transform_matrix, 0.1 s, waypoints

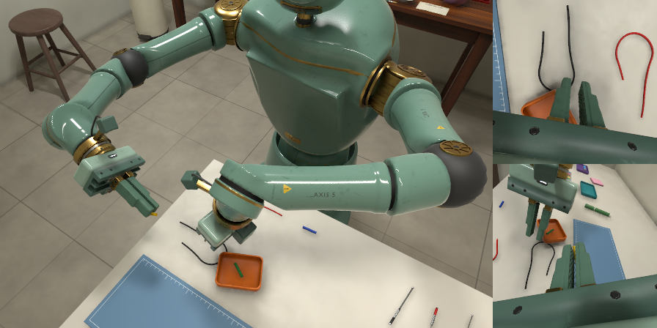R 690 33 133, -1 94 -34, 84 20 51, 5. L 612 133 48, -2 -26 -97, -100 8 0, 13. Camera 829 374 639, -49 -42 -77, -65 76 0
right matrix: -0.543 0.839 -0.012 0.690 0.283 0.196 0.939 0.033 0.790 0.507 -0.344 0.133; gripper: 0.005
left matrix: -0.073 -0.997 -0.025 0.612 -0.963 0.077 -0.257 0.133 0.258 0.005 -0.966 0.048; gripper: 0.013

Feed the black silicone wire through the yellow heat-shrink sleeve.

right matrix: -0.541 0.841 -0.012 0.690 0.285 0.197 0.938 0.033 0.791 0.504 -0.347 0.132; gripper: 0.000
left matrix: -0.073 -0.997 -0.019 0.612 -0.966 0.076 -0.248 0.125 0.249 0.001 -0.968 0.026
